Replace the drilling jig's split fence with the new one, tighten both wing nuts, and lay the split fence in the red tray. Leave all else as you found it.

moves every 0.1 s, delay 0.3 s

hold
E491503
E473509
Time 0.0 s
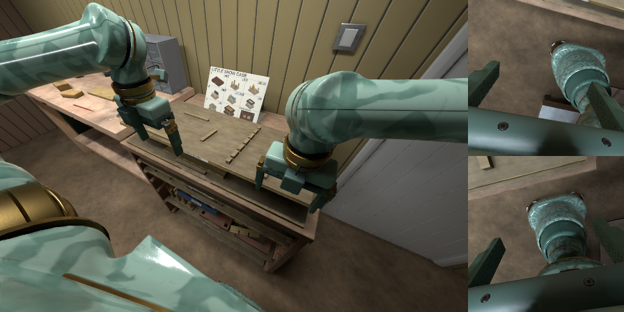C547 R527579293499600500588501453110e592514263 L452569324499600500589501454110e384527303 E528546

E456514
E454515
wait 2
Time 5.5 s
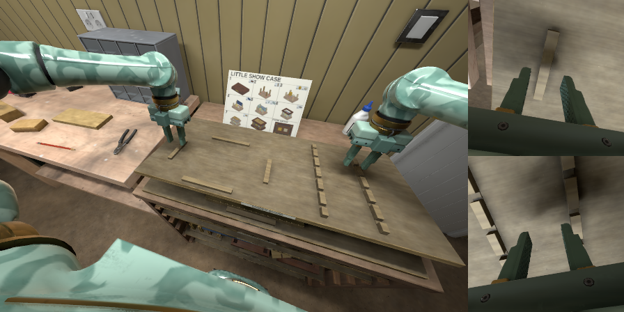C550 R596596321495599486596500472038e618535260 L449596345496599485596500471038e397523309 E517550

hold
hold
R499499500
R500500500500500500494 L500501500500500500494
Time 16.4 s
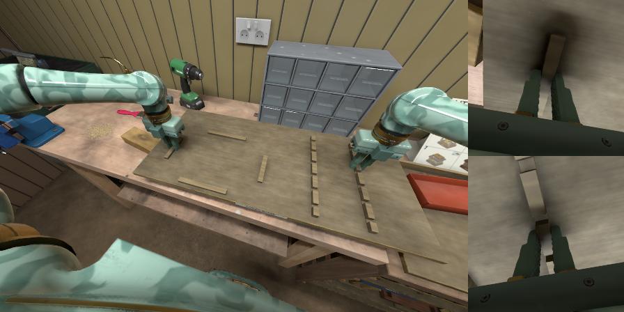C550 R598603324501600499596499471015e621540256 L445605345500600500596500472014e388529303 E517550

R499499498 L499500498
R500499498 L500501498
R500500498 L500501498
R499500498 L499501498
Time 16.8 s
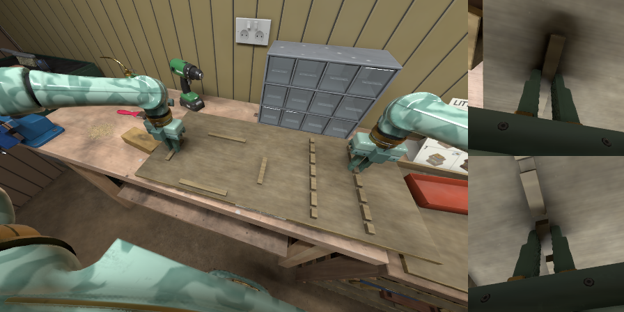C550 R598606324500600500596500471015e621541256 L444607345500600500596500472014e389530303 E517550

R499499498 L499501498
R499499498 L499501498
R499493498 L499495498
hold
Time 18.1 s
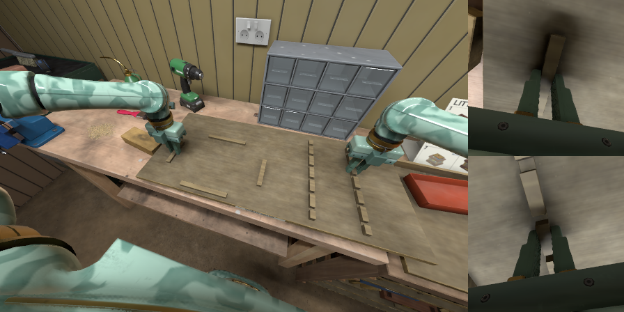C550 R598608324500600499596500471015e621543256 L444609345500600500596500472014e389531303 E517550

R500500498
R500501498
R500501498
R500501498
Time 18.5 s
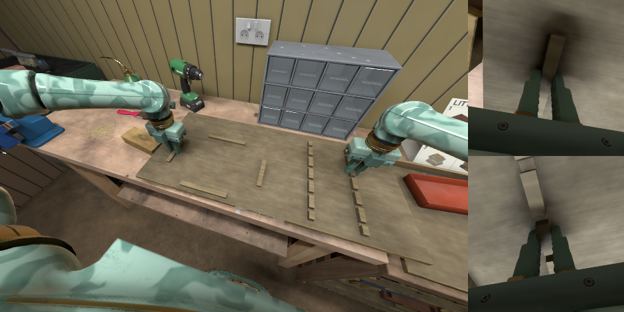C550 R598611324498600500596502471015e621544256 L444609345498600500596502472014e389531304 E517550

R499494499500500500500 L499496499500500500500
R500492499500500498500
hold
R500494498500500498500
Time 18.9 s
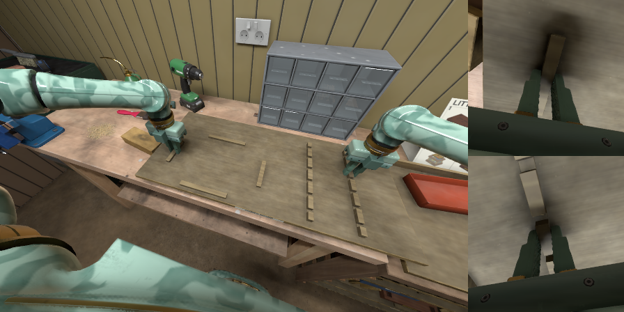C550 R598612324497600500596503471015e621545255 L444608345497600500596503472014e390530304 E517550

R500494498
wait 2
R500496498499500496500 L500497498501500500500
R500503498499500496519 L500501498500500500519
R500504498 L500502498500500500500
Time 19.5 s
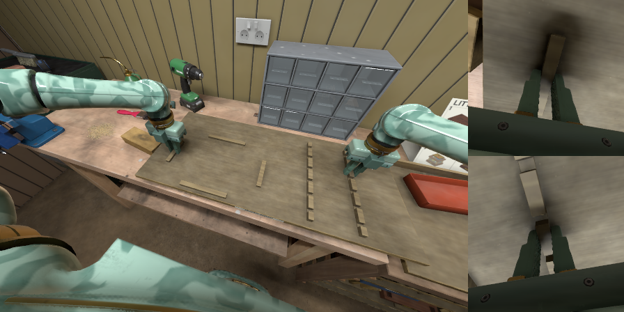C550 R598612324498600500596502471015e621545255 L444609345498600500596502472014e389531304 E517550

hold
hold
hold
R500495499500500499500 L498499499
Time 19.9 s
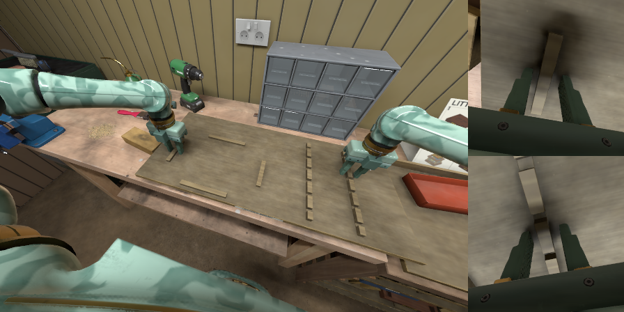C550 R598613324500600500596500471034e620545257 L445609345498600501596503472033e390531305 E517550

R500489500500500499500 L498493499500500499500
R500482499500497499500 L499485499500503498500
R500477498500494499500 L501478499500506498500
R498474493500489499500 L506475498500511499500
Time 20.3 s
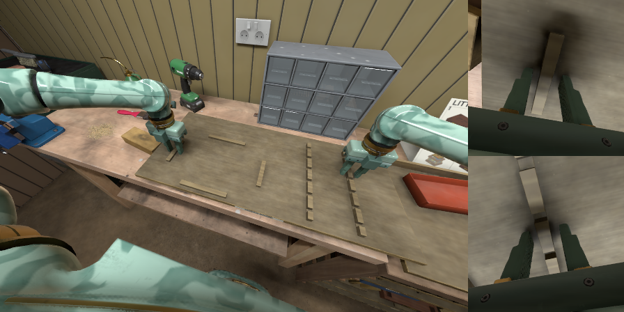C550 R598611324501600499596498471034e620544257 L444607345498600501596502472033e389530304 E517550

R496471488500485499500 L513473497500515500500
R493472480500483500500 L521475495500517500500
R491475474500482500500 L528479494500518500500
R490478471499482500500 L531482494500518500500
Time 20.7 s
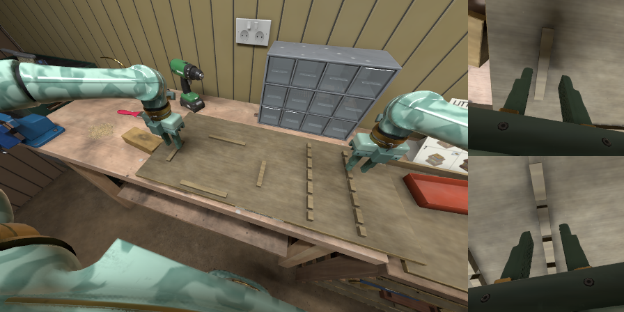C550 R597599320503600500599497489034e623539254 L448596344500600501589500455033e389527303 E517550

R490480471499482500500 L530485494500518500500
R491483474499482501500 L527487494500518500500
R491485478499483501500 L523489494500518500500
R494490485499488500500 L516492496500513500500
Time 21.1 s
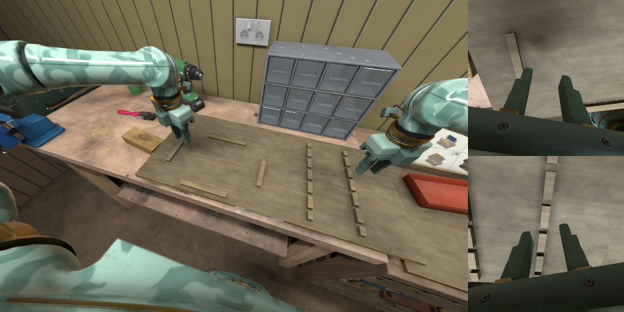C550 R593591310503600501599496512034e627535247 L459590343500600501576500435033e396523309 E517550

R498496493500494500500
R499499499
hold
hold
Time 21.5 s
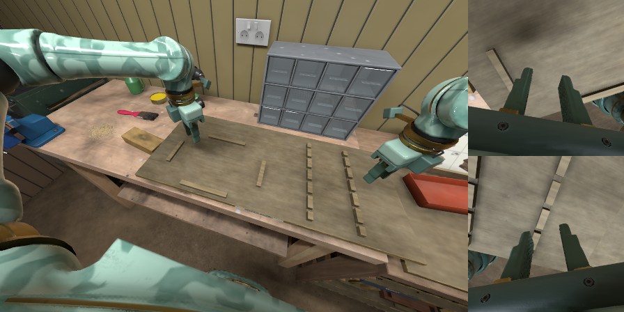C550 R591586304503600502595497530034e629533242 L466586341500600501563501422033e401522311 E517550

hold
L500499500
R500500500 L501500501
hold
R501500500
hold
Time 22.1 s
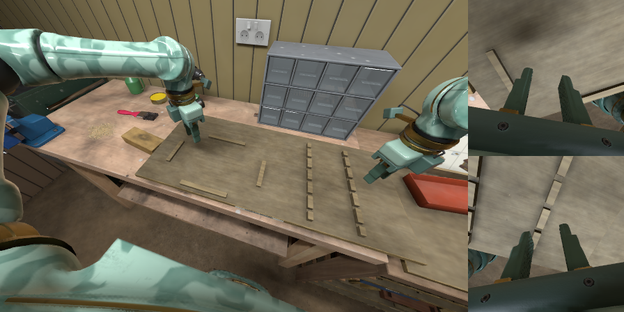C550 R591586304503600502595497530034e629533242 L466587341500600501563500423033e401522311 E517550

hold
hold
B500497500
B500493500
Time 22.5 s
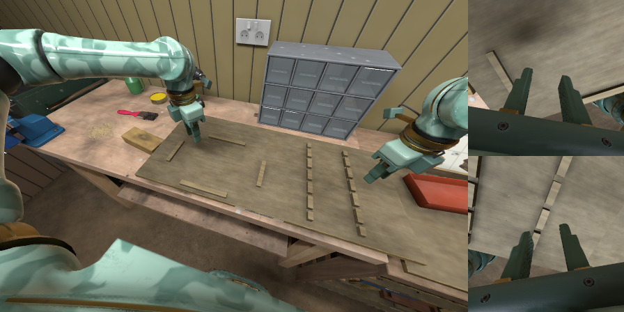C550 R591587304503600502595497530034e629534242 L467587342500600501563500423033e401522312 E517550

B500488500
B500483499
B500479499
B500475500
L500499500 B500470500
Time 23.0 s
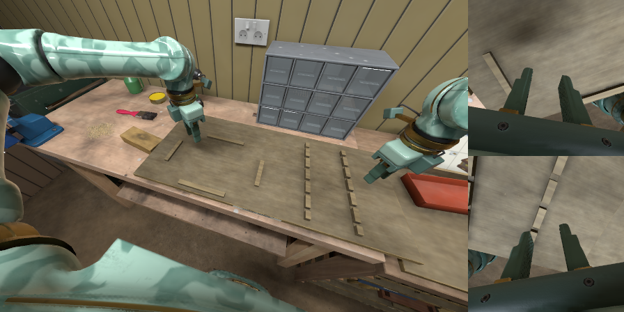C550 R591587304503600502595497530034e629534242 L467587341500600500563500423033e402522311 E517550

B500466499
B500463499
B500459499
B500455499
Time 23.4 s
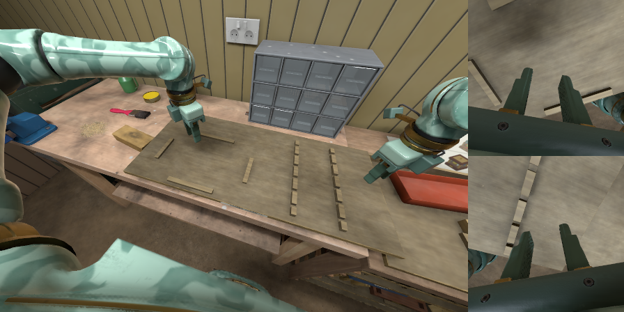C550 R591587304503600502595497530034e631534242 L467587342500600500563500423033e404522311 E517550

B500452499
B500449499
B500446499
B500443499
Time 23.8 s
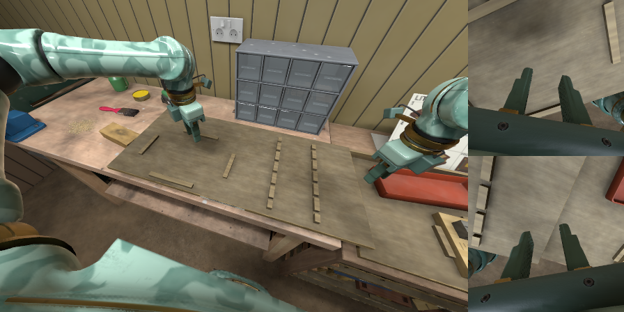C550 R591587304503600502595497530034e632534242 L467587342500600500563500423033e404522311 E517550

B500441499
B500440499
B500438499
B500436499
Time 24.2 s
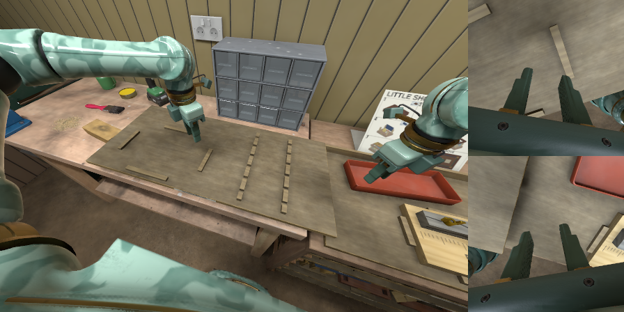C550 R591587304503600502595497530034e632534241 L467587342500600501563500423033e404522311 E517550

B501436499
B501434499
B500434498
B500434498
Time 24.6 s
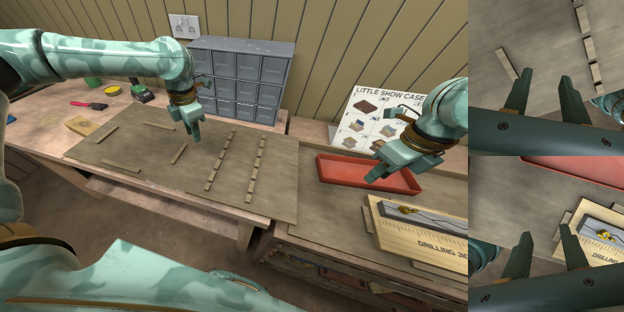C550 R591587304503600502595497530034e629534243 L466587342500600501563500423033e401522312 E517550

B500435499
B500435499
B500437499
B500438499
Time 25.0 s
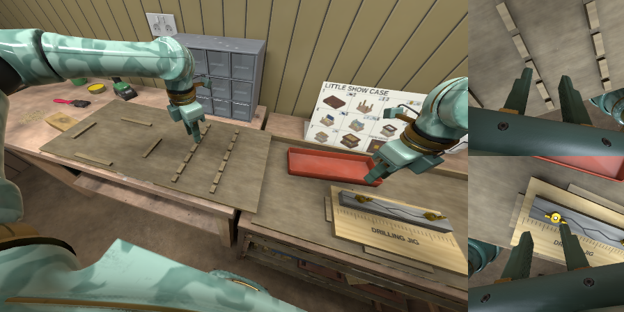C550 R591587304503600502595497530034e629534243 L466587342500600501563500423033e401522312 E517550

R499499500 B500439499
B500440499
B500442499
B500445499
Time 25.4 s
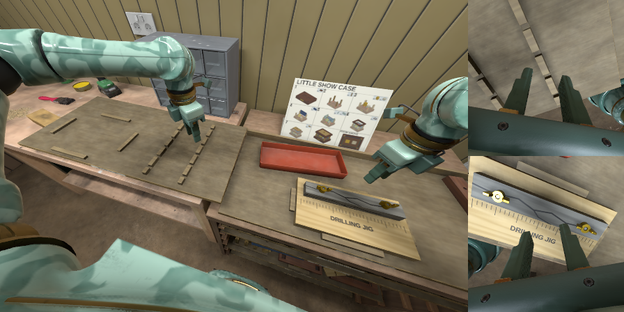C550 R591587304503600502595497530034e629534242 L466587342500600501563500423033e401522312 E517550

B500449499
B500452499
B500455499
B500458499
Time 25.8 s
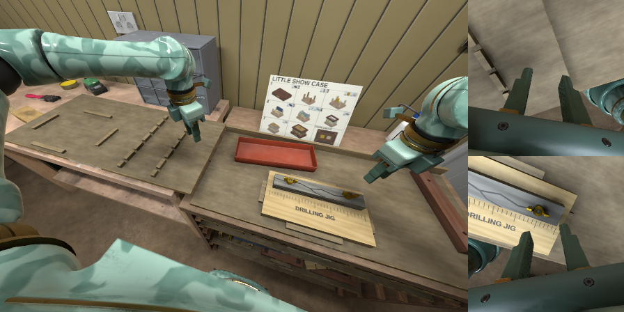C550 R591587304502600502595497530034e631534242 L466587342500600501563501423033e403522311 E517550

B500461499
B500465499
B500470499
B500474500
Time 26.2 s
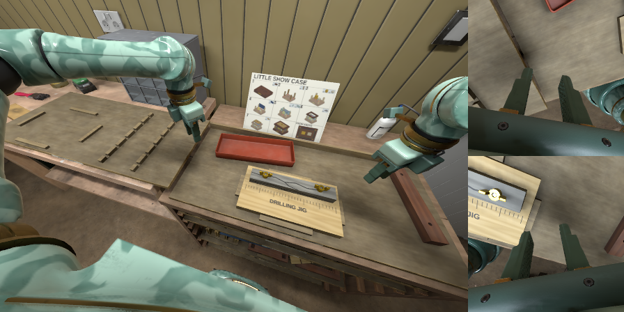C550 R591587304502600502595497530034e631534242 L466587342500600501563501423033e403522311 E517550

B500478500
B500482500
B500487499
B500492500
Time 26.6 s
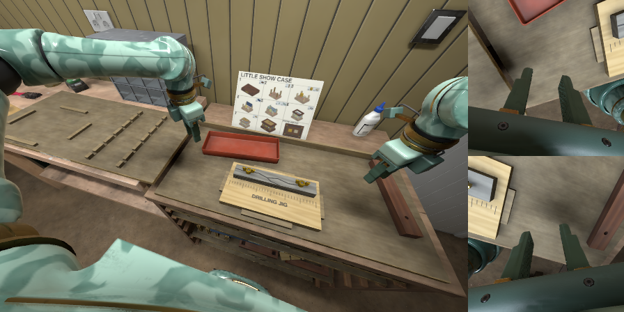C550 R591587304502600502595497530034e630534242 L466587342500600501563501423033e402522311 E517550

B500496500
hold
hold
R489503502500492500500 L509503496500508500500
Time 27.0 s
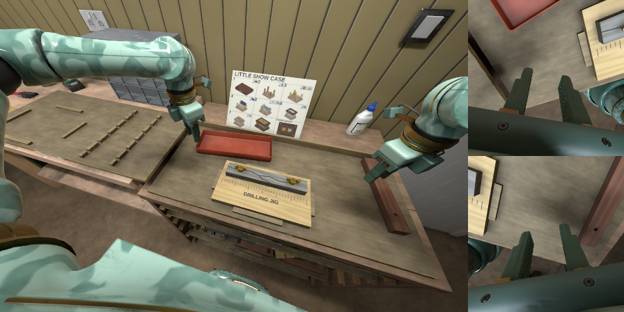C550 R591587304502600502595497530034e629534243 L466587342500600501563501423033e401522312 E517550

R478506506500484501500 L518507493500516500500
R470509509499481501500 L524510491500519500500
R467510510499481501500 L527511490500519500500
R464511509500481501500 L530512489500519499500
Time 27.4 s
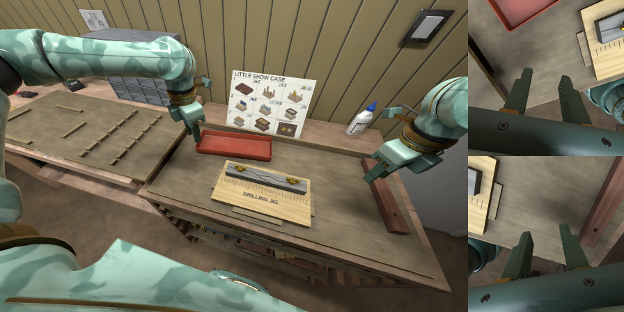C550 R586588305502600502591498540034e628535246 L470588340500600500554500416033e404523313 E517550

R462511509500481502500 L531512488500518499500
R461511510500481501500 L532513488500518500500
R462512510500481500500 L531514489500519500500
R463513510500481500500 L530515489500519500500
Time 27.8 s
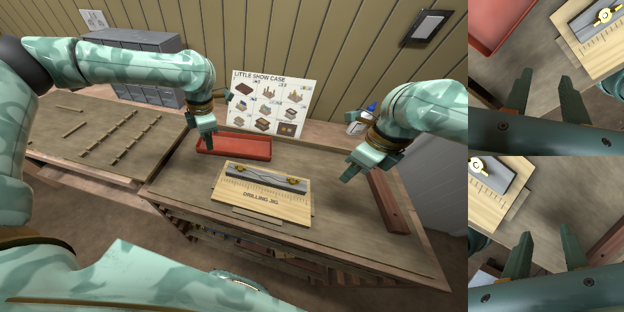C550 R574592309500600501579499562034e621538256 L481593337500600500532500405033e413526318 E517550

R465514510500481501500 L528515490500518499500
R468514508500481501500 L525515491500518499500
R473514507501481500500 L521514492500519499500
R478512505501481500500 L517512493501519499500
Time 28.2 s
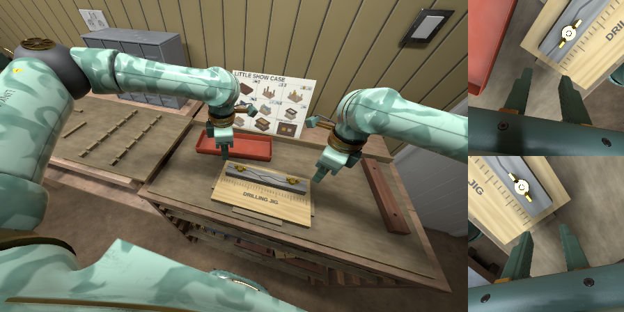C550 R555598314500600500555500584034e611543268 L496600332500600500502500400033e426530322 E517550

R484509504500482500500 L512509495501517500500
R491505502500489500500 L506505497500511500500
L502501499
L500500499
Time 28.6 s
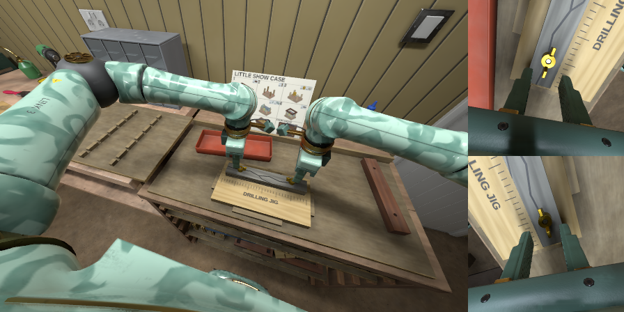C550 R547603316500600500533500594034e604548273 L503605329500600500477500403033e433536324 E517550

hold
hold
hold
R502505499500499500496 L500504500500500500496
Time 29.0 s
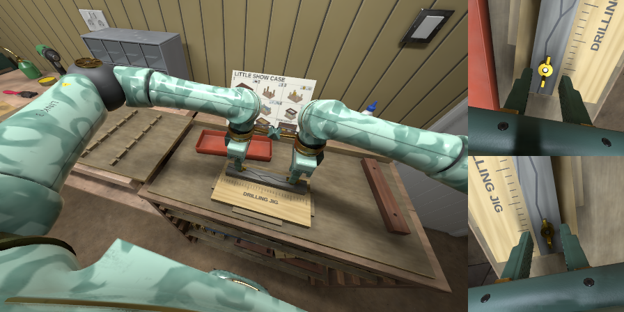C550 R545604317500600500527500596034e603549273 L504606329500600500471500404033e433536324 E517550

R505510498 L500509500
R506512498 L500512500
R504511498 L500511500
R502510499 L500509500
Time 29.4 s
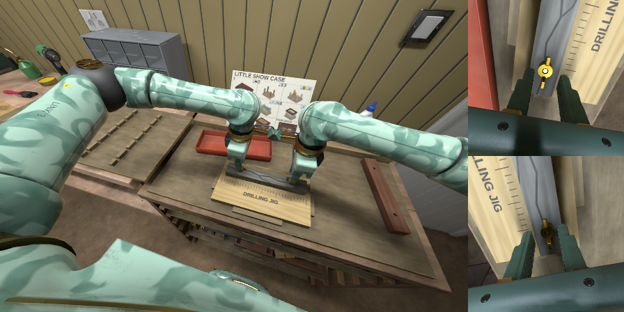C550 R547607316500600500526500597030e604550273 L504608329500600500471500404029e433538324 E517550

R500508500 L500506500
L500503500
R500501499
hold
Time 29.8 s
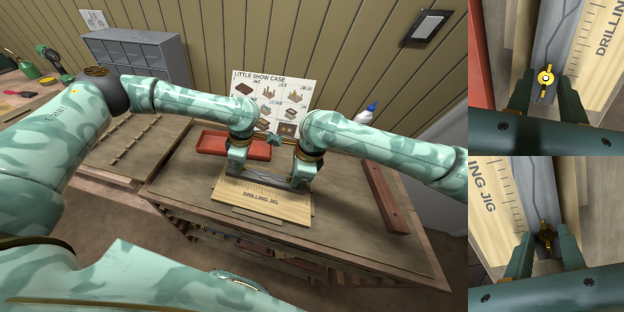C550 R547611316500600500526500597030e604553272 L504612329500600500471500404029e434540324 E517550

R500500499500500500470 L500500499500500500470
hold
hold
hold
hold
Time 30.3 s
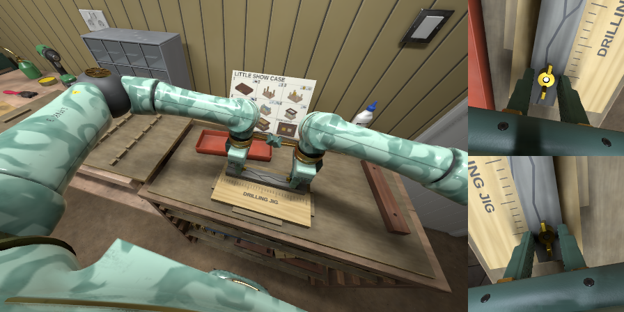C550 R547611316500600500526500597018e604553272 L504612329500600500471500404018e434540324 E517550

hold
R500499500500477500500 L500499500500477500500
R500499500500454501500e499514497 L500499500500453500500
R500499500500444501500 L500499500500444500500
R499499499500448501528 L500500500500448501528
R499499499500467500500 L500500500500466501500
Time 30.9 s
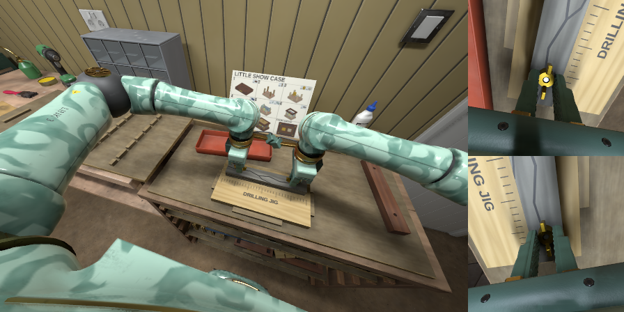C550 R547611316500600500494500600018e604556271 L504612329500600500504500400018e434538324 E517550

R500500500499488500500 L500500500500487500500
hold
R501500501 L501499501
R506499511500502500500 L507499511500502500500
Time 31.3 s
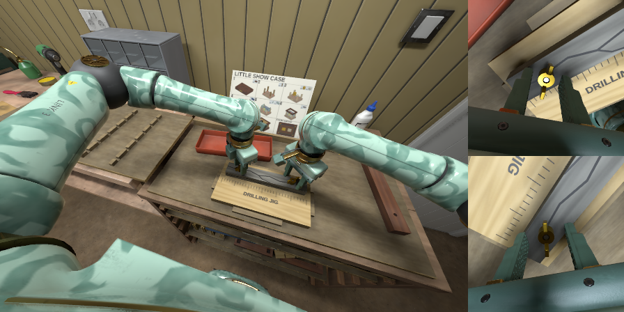C550 R547611316499600500447500585046e603559271 L504612329500600500551500414046e435535324 E517550

R510499523500503500500 L511499523500504500500
R502500529501504500500 L503500529500505500500
R489500526501505500500 L489499527500504500500
R478499513501505500500 L478499514500504500500
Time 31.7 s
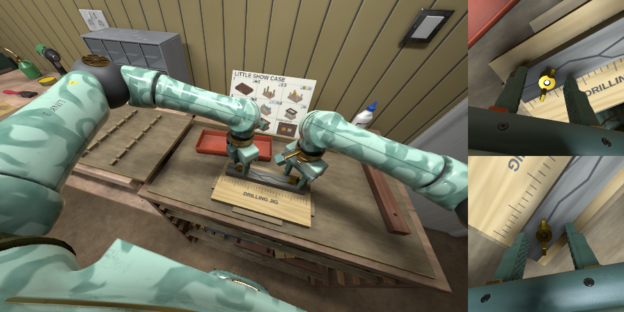C550 R550611321499600499448500586046e602559272 L507612334500600500549500413046e438536325 E517550

R473499499501504500500 L473499500501504500500
R476499487501504500500 L475500487501504500500
R482499478500504500500 L481500479500504500500
R497499474500505500500 L497499474500504500500
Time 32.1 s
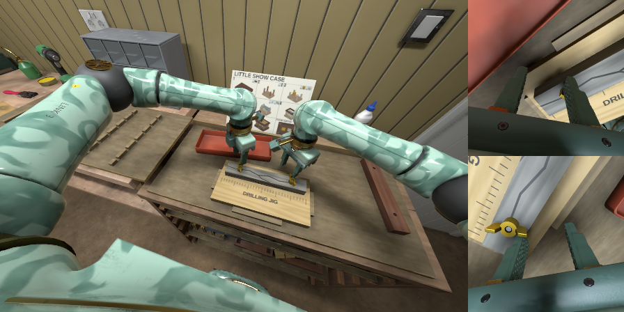C550 R544611327499600500453500589046e595558277 L501612340500600500545500410046e432537324 E517550

R513499476500505500500 L513499475500504500500
R525499487499504501500 L525499486499505500500
R529499501499504500500 L529499499499505500500
R525500515500504500500 L525499513500504500500
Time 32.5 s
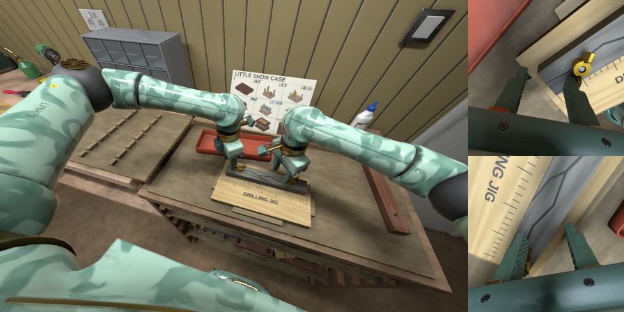C550 R540611319500600500459499591046e599557274 L497612332501600501540500408046e429536323 E517550

R518500523500504500500 L518499522500504500500
R502500525500504500500 L503499526500504500500
R487499523500504499500e478502514 L488499525501504499500
R477499512500504499500 L476499514501504499500
